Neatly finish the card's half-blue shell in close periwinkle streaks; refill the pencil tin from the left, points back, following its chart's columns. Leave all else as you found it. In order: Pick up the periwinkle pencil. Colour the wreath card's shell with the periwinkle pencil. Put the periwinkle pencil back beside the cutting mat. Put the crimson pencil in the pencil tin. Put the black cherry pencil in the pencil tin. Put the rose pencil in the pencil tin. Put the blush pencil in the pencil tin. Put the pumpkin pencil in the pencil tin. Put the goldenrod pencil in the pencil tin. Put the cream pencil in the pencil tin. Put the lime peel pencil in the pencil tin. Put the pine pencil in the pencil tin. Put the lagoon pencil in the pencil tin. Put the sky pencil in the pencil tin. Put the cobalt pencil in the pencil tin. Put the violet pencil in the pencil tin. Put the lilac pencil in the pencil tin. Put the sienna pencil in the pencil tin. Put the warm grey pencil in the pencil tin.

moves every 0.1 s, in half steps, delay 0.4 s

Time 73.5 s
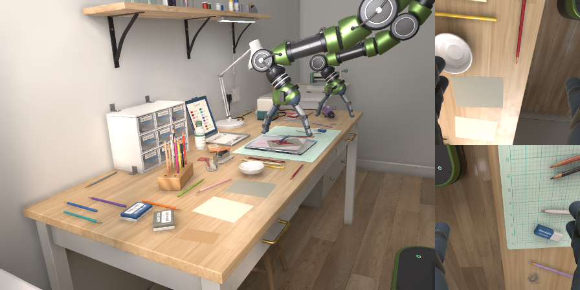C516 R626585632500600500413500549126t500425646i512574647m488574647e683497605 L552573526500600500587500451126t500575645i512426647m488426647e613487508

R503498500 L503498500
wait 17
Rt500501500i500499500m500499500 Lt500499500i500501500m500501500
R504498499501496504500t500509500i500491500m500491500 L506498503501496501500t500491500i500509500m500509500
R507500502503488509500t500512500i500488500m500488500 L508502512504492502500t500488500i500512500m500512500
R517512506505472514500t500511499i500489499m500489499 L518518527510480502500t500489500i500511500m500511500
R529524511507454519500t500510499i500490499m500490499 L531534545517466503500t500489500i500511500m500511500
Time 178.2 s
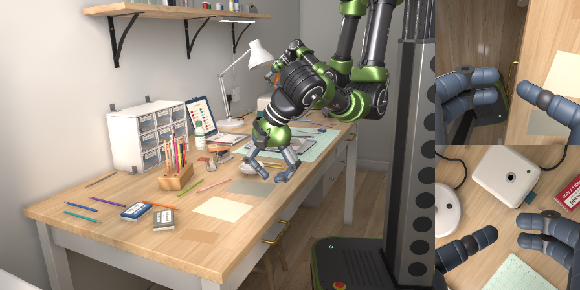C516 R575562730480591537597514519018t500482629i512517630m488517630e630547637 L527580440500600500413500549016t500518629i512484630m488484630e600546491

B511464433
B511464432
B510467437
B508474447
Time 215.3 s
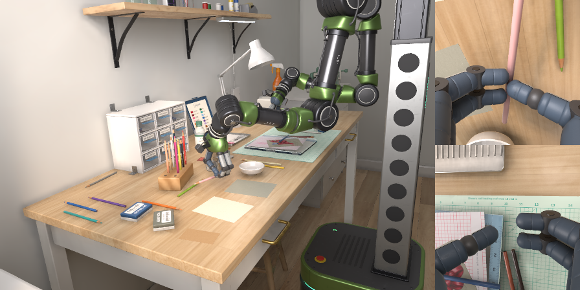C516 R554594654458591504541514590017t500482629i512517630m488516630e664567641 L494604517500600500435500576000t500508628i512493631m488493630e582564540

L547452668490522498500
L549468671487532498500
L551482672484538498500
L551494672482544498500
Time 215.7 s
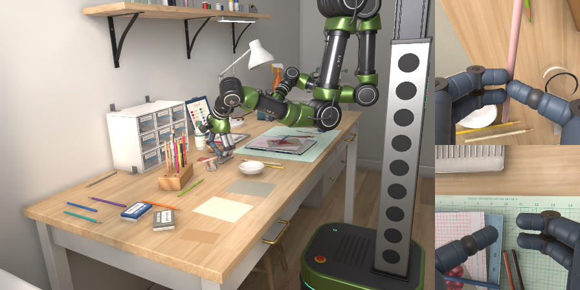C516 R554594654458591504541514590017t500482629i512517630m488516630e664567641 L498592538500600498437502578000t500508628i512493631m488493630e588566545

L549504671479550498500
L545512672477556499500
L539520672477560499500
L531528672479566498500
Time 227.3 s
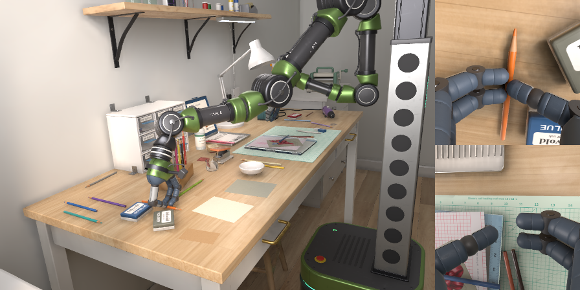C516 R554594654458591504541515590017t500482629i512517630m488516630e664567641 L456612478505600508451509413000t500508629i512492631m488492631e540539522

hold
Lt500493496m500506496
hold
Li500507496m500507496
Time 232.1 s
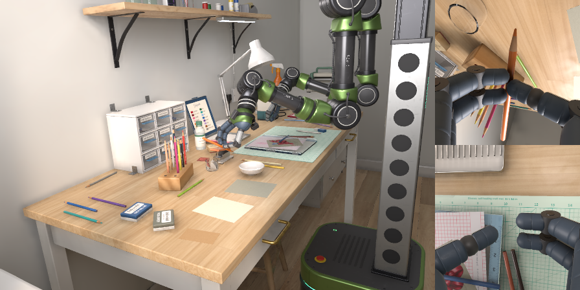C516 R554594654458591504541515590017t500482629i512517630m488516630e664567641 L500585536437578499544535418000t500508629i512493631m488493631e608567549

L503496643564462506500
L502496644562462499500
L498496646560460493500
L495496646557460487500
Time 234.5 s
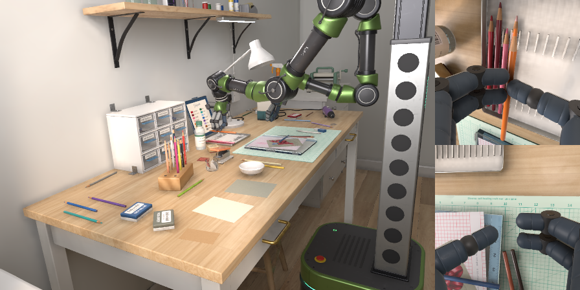C516 R554594654458591504541515590017t500482629i512517630m488516630e664567641 L495603645482593469547536580000t500508629i512493631m488493631e560547588

hold
hold
hold
hold
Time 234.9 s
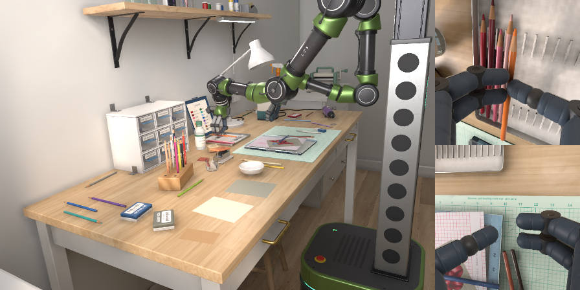C516 R554594654458591504541515590017t500482629i512517630m488516630e664567641 L495606645481593469547536580000t500508629i512493631m488493631e560547588

L503498497
L502500496
hold
hold
L501498499
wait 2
L500506500
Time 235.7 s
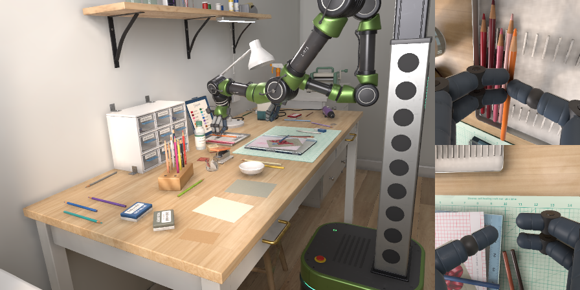C516 R554594654458591504541515590017t500482629i512517630m488516630e664567641 L495606644481593469547536580000t500508629i512493631m488493631e560547588

L500516500
L500522500
L500524500
L500520500
L500514500
L501508499
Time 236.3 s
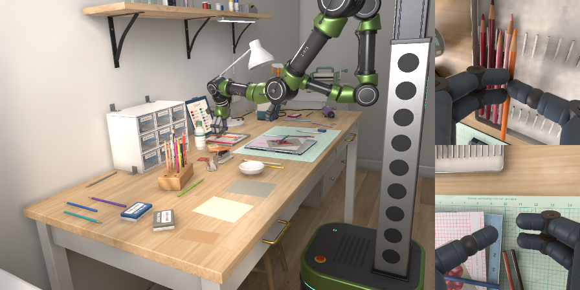C516 R554594654458591504541515590017t500482629i512517630m488516630e664567641 L495607644481593469547536581000t500508629i512493631m488493631e560547588

L501504499t500489493i500510494m500509495
Lt500496497i500504498m500503498
Lt500501500i500499500m500499500
Lt500503500i500498500m500498500
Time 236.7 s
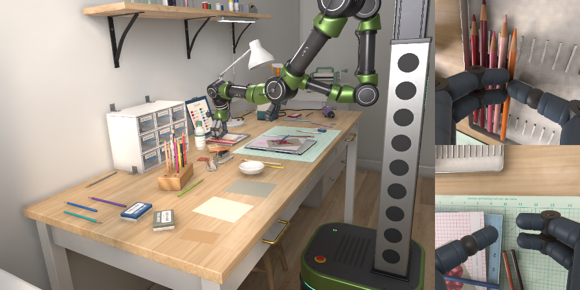C516 R554594654458591504541515590017t500482629i512517630m488516630e664567641 L494611645481593469547536580000t500508629i512493631m488493631e559547588

Lt500504500i500496500m500496500
Lt500506500i500493500m500493500
Lt500505500
hold
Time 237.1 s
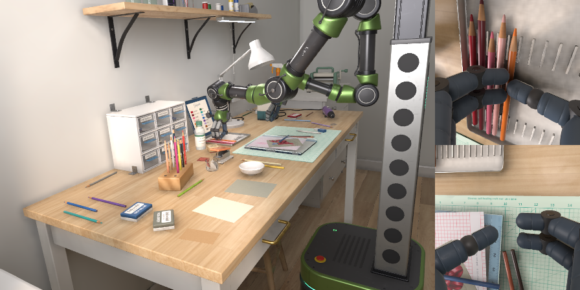C516 R554594654458591504541515590017t500482629i512517630m488516630e664567641 L494611645481593469547536580000t500508629i512493631m488493631e559547588

Lm500499500
hold
hold
R501486499 L503488494
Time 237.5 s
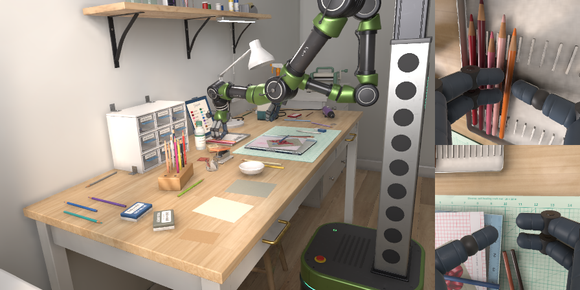C516 R554594654458591504541515590017t500482629i512517630m488516630e664567641 L494611645481593469547536580011t500514629i512486631m488486631e559547588

R501474499501500499500 L505476487t500502501i500498500m500498500
R504464502506500497500 L509460463
R508462500507500496500 L514448440503496500500t500502500m500498500
R511464497504500499500 L515442403509484497500
R510466493499500501500 L510438377516472496500
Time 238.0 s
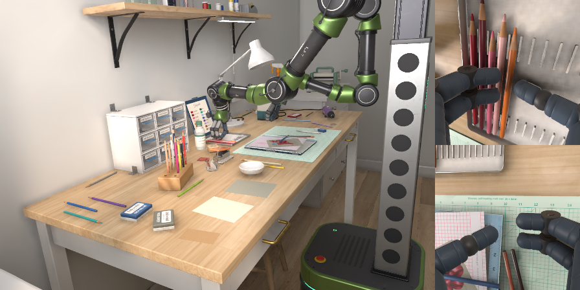C516 R554592654458591504541514590017t500482629i512517630m488516630e664567642 L495610644481593470547536581013t500516629i512485631m488485631e560548588

R503462494494500503500 L501440359521456493500
R496458498 L490442353527446494500
R493468501 L477446351528436495500
R491484503 L466448353528432495500
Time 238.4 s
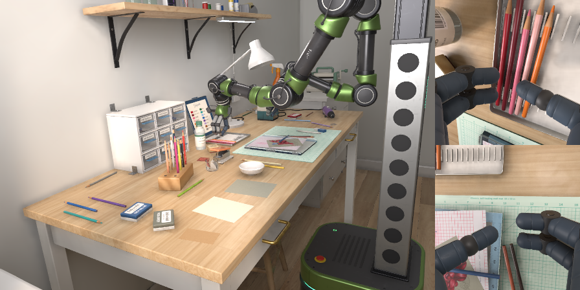C516 R555586654459591506541512591017t500482629i512517630m488516630e663567642 L497601631484595473542532585016t500517629i512484631m488484631e565554578

L456450357527430496500
L450450360524428496500
L441450363520428498500
L437452364514428498500
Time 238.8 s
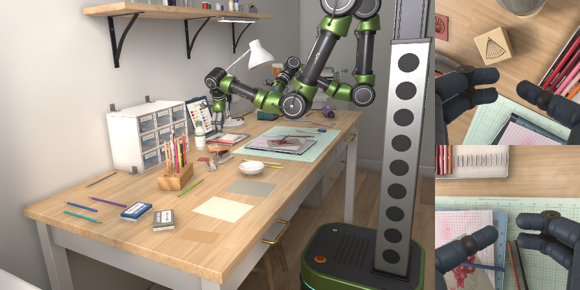C516 R554581654458591504541514590017t500482629i512517630m488516630e660567643 L494592607494599485512516598017t500518629i512484631m488484631e570560563

L434454372510434499500
L436460384506440500500
L445468401503450500500
L455478421501460501500
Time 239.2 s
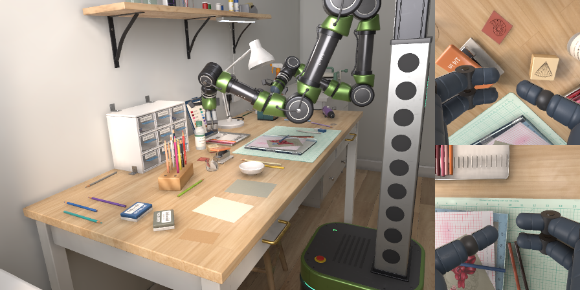C516 R554581654458591504541514590017t500482629i512517630m488516630e660567643 L485584585500600497471503596017t500518629i512484631m488484631e568561555

L469490444500472503500
L481500466499484501500
L491502481499492501500
hold
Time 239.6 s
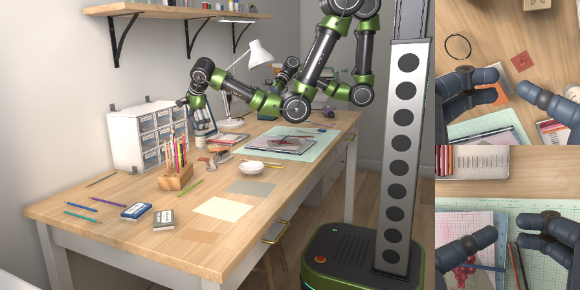C516 R554581654458591504541514590017t500482629i512517630m488516630e660567643 L475579567501600500443500582017t500518629i512484631m488484631e563558550

hold
hold
hold
hold
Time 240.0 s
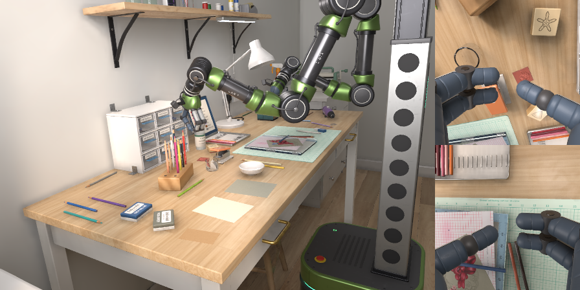C516 R554581654458591504541514590017t500482629i512517630m488516630e660567643 L472579562500600500437500578017t500518629i512484631m488484631e562558549

hold
L503498503
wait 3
B500500501
L503498500 B497498509
B492495524
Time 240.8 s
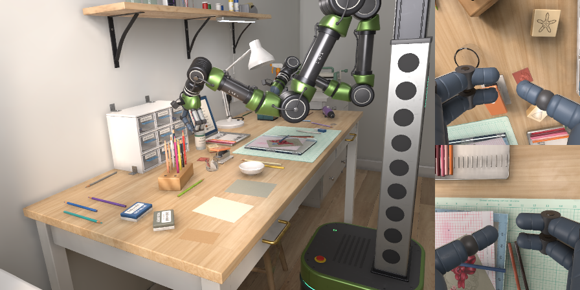C516 R554581654458591504541514590017t500482629i512517630m488516630e660567643 L472579563500600500437500578017t500518629i512484631m488484631e562558549

B487491542
B483488556
B480486565
B478485568
B479485566
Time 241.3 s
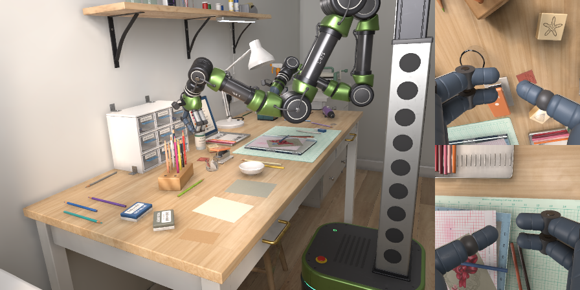C516 R553582650458591502536514592017t500482629i512517630m488516630e660567644 L475579555500600500434500575017t500518629i512484631m488484631e568558543

B482487559
B486490547
B491494531
B496497514
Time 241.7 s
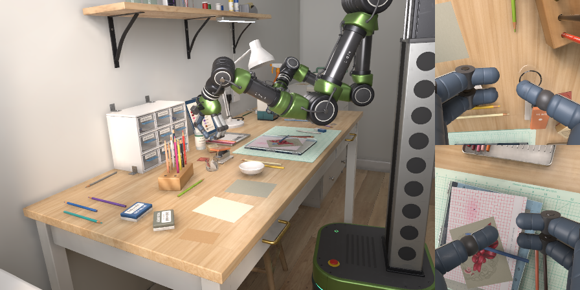C516 R553581632458591495519514597017t500482629i512517630m488516630e659567646 L495579524500600500421500561017t500518629i512484631m488484631e588558530

hold
hold
hold
hold
